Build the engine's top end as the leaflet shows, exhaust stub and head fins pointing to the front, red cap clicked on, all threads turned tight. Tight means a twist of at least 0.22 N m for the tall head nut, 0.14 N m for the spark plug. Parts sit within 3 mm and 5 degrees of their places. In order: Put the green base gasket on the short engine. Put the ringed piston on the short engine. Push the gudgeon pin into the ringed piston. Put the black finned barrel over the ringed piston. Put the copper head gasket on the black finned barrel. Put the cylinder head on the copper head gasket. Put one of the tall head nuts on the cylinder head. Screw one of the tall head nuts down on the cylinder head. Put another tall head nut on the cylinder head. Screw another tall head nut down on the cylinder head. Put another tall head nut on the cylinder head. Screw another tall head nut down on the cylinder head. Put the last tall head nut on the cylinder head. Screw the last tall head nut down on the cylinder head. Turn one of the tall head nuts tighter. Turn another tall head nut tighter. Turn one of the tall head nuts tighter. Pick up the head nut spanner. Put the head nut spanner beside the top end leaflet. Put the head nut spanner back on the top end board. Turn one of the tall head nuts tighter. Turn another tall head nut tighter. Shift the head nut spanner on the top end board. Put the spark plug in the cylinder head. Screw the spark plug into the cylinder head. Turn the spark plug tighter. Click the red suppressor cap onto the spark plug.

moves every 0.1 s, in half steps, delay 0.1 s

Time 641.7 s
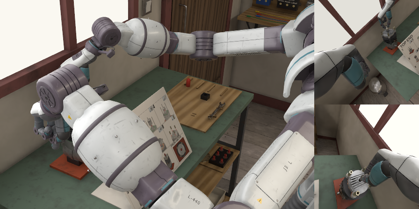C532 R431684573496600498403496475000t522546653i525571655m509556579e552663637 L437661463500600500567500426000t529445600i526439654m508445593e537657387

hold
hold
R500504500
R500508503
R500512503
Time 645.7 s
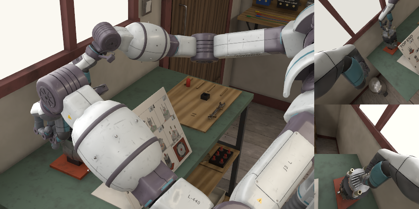C532 R431688574496600499403496475007t521539653i524577655m509554593e553665637 L437661463500600500567500426000t529445600i526439654m508445593e537657387

R506508481
R506504478
R505502483
R502500491
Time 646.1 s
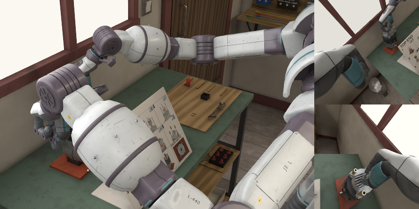C532 R432691571496600499403496475007t521539653i524577655m509554593e553667636 L437661463500600500567500426000t529445600i526439654m508445593e537657387

hold
hold
R500500503
R510500509
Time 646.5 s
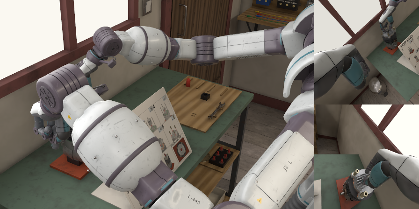C532 R432691569496600499403496475007t521539653i524577655m509554593e553667636 L437661463500600500567500426000t529445600i526439654m508445593e537657387

R518500519
R508502539
R491500551500500497500
R477504547
